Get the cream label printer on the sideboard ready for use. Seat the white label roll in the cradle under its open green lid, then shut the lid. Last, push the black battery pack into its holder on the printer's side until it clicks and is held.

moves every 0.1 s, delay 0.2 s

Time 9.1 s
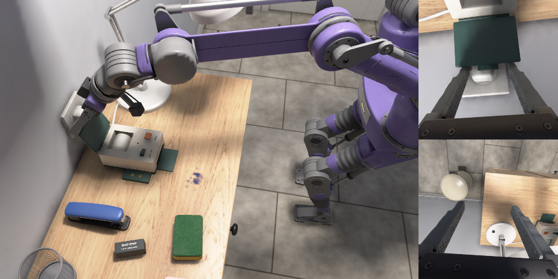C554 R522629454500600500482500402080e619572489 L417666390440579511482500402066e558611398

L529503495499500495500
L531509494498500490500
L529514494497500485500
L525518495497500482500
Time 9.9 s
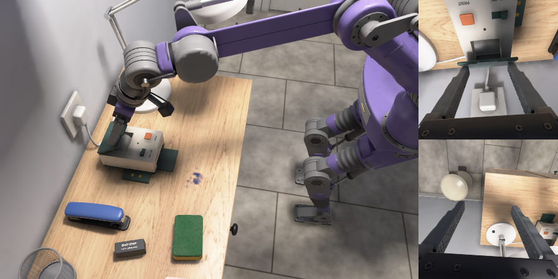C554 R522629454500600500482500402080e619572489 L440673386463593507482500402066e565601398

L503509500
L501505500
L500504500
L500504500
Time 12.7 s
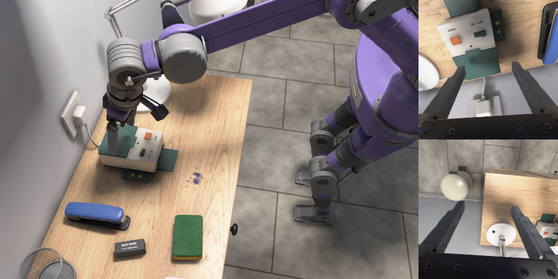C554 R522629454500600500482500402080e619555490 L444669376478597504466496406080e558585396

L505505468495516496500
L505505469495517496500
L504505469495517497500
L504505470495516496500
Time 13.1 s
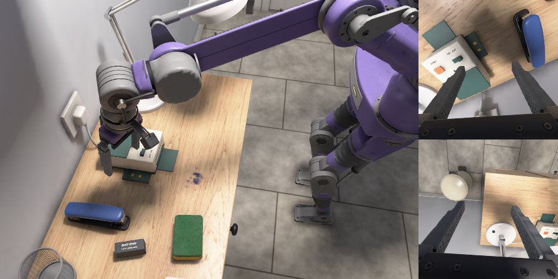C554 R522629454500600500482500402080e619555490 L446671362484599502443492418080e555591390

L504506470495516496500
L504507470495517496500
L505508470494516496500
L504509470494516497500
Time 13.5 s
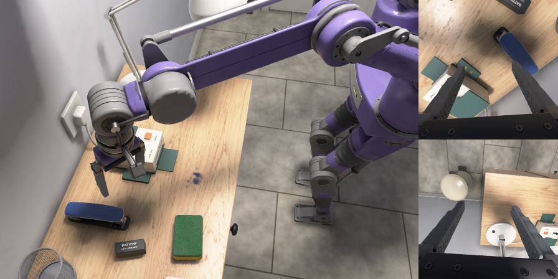C554 R522629454500600500482500402080e619555490 L448674349490599498423491437080e552597385

L504511467495517497500
L505513465495517496500
L505515465495516496500
L504515467495515496500
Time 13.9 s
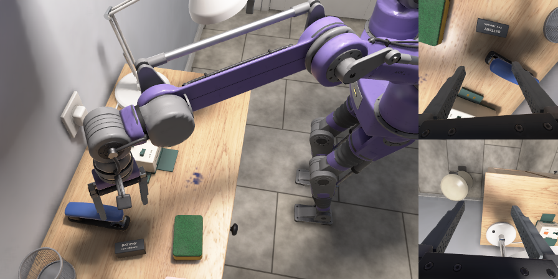C554 R522629454500600500482500402080e619555490 L450678335494599492409491459080e550605380

L503513473495513497500
L502511480496510498500
L501506490498506499500
hold
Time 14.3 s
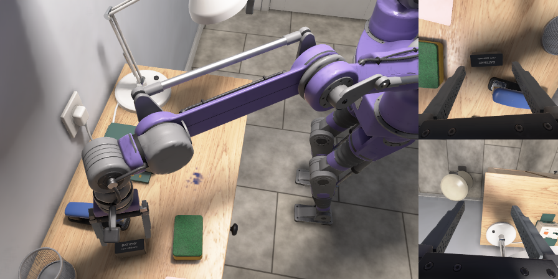C554 R522629454500600500482500402080e619555490 L452685321497599486402494480080e548615374

L500500500
L500500500
L500502500
L501512500501500499500
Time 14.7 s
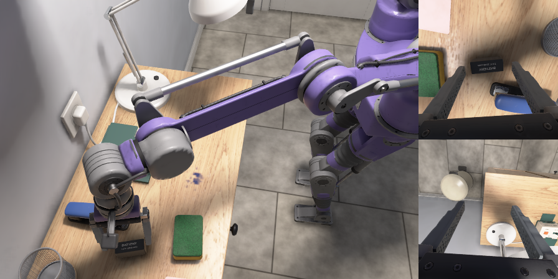C554 R522629454500600500482500402080e619555490 L452686320497599485401494484080e548617373

L501522500501500498500
L501523500500500498500
L500518500
L500509500
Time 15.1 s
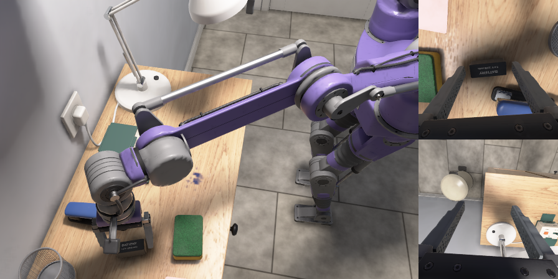C554 R522629454500600500482500402080e619555490 L452692320499599486401496484080e547621373

hold
L500500500500500500473
hold
hold
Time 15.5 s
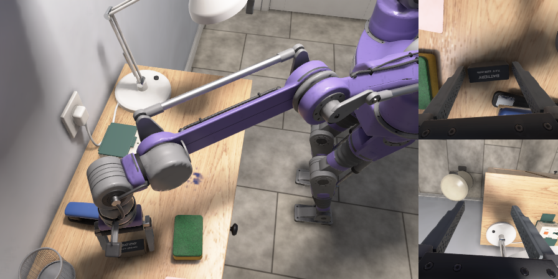C554 R522629454500600500482500402080e619555490 L452695320499599485401497484080e547624373

hold
hold
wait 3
L501484502500501500500
L503467505500503500500
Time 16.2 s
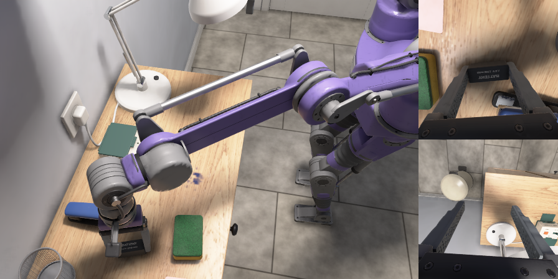C554 R522629454500600500482500402080e619555490 L452696320499599485401497484064e547624373

L503458512500504500500
L501459520500505500500
L497472532500508500500
L494487543500511499500
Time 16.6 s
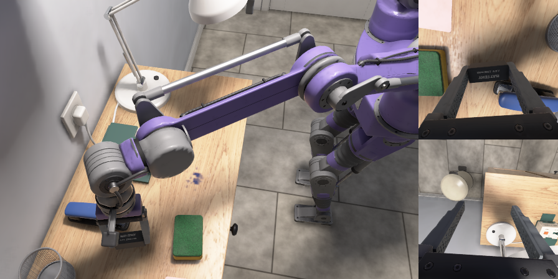C554 R522629454500600500482500402080e619555490 L453684322499599485401497488064e548614374

L493496549500512499500
L493501550500511499500
L493506547501511500500
L495510542501510500500
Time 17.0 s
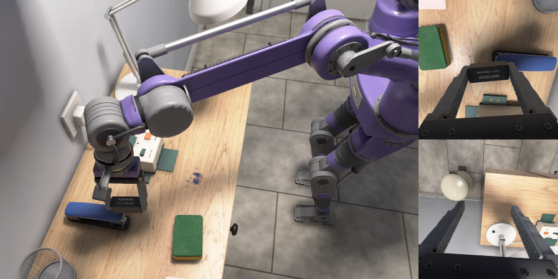C554 R522629454500600500482500402080e619555490 L451676340497599485400498503064e550601383

L497515534500506500500
L499519527
L500520521501501499500
L501519515
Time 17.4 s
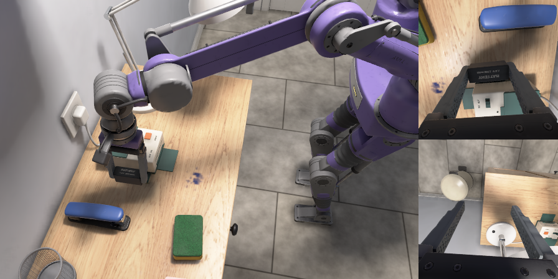C554 R522629454500600500482500402080e619555490 L449680358495599486401498516064e551597391

L500512509
hold
hold
hold
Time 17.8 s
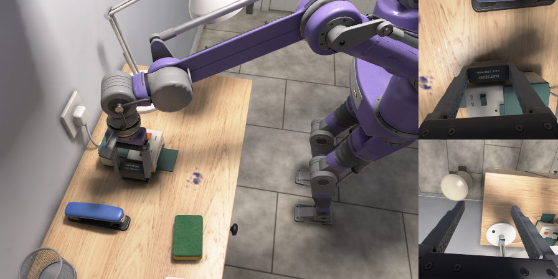C554 R522629454500600500482500402080e619555490 L449688365496599487402498517064e549598394

L501504502
L502508504
L501508503
L500507501
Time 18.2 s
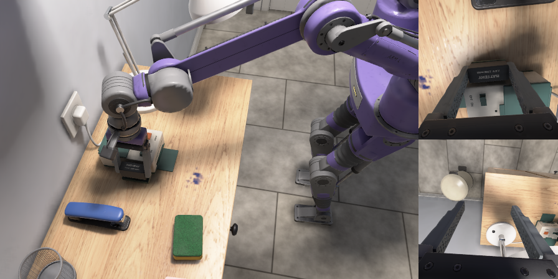C554 R522629454500600500482500402080e619555490 L449689366496599487402498517064e549598394

L500507500
L500507500
L500508500
L500512500
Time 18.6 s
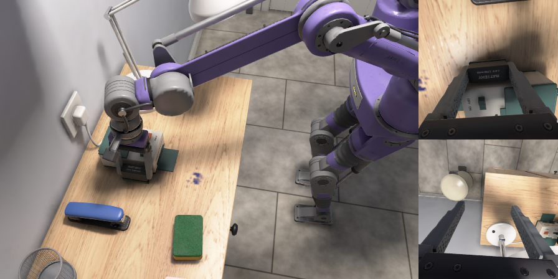C554 R522628454500600500482500402080e619555490 L449692367496599487402498517064e549599394

L500512500500500500500
hold
hold
hold
L500505500
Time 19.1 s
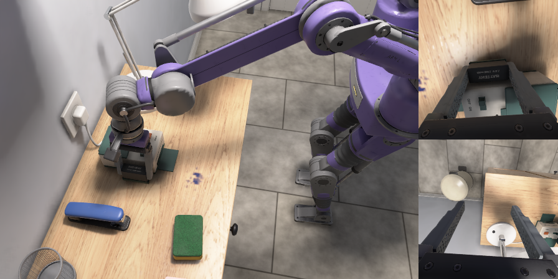C554 R522629454500600500482500402080e619555490 L450693367495599486402498517063e549599394

L500500500
L500499500
hold
hold
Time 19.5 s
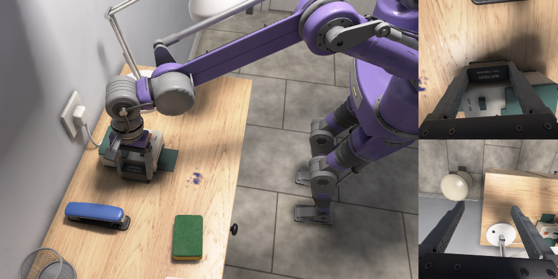C554 R522629454500600500482500402080e619555490 L450693367495599486402498517063e549599394

hold
L500499500500500500517
hold
L500499500
hold
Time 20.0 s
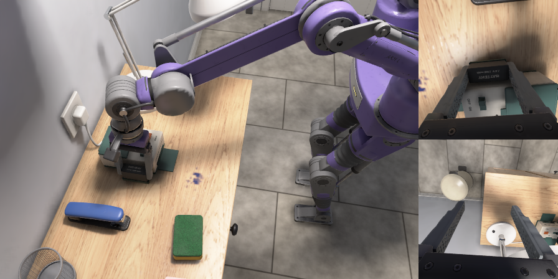C554 R522628454500600500482500402080e619555490 L449693367495599486402498517069e549599394

L500498499
L500485499
L501470499
L505461499
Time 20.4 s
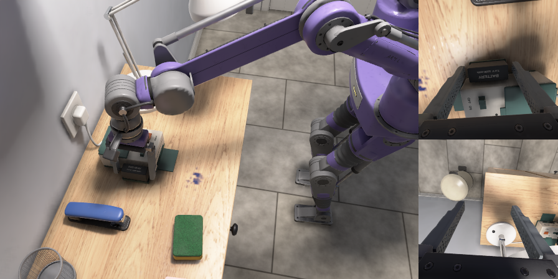C554 R522629454500600500482500402080e619555490 L449691367495599486402498517080e549599394

L510457499
L520460501
L528465502
L528473502
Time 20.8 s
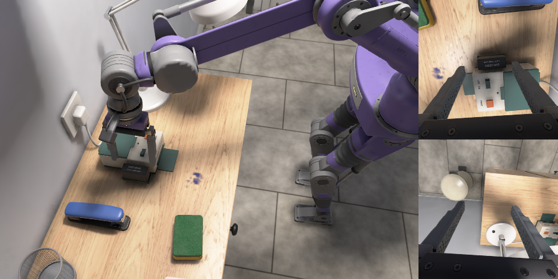C554 R522629454500600500482500402080e619555490 L453673366495599486402498517080e554591395

L522481502
L511491502
L503498501
hold
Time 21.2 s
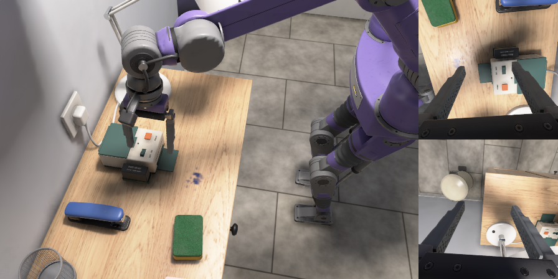C554 R522628454500600500482500402080e619555490 L463663367495599486402497517080e564577397

hold
L500500500
hold
hold
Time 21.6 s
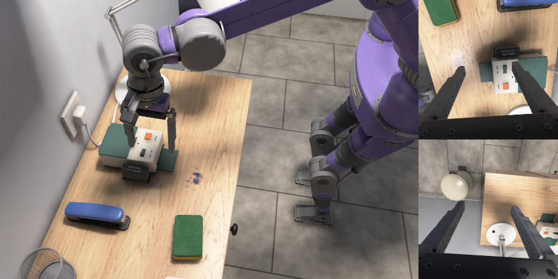C554 R522629454500600500482500402080e619555490 L464663367495599486402498517080e565577397

hold
hold
hold
hold
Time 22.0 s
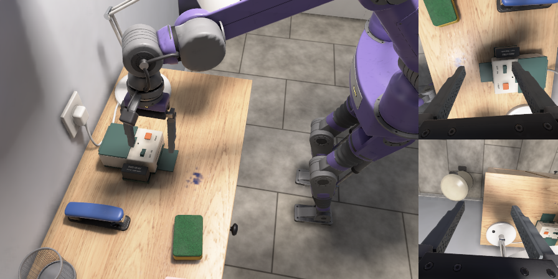C554 R522629454500600500482500402080e619555490 L464663367495599486402498517080e565577397

hold
hold
hold
hold
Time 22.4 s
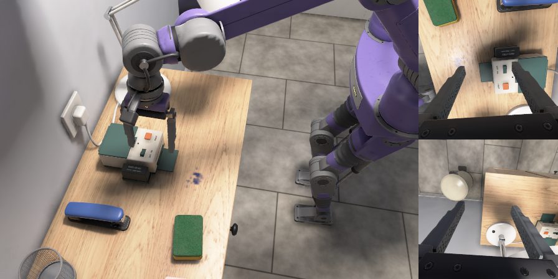C554 R522629454500600500482500402080e619555490 L464663367495599486402498517080e565577397

done
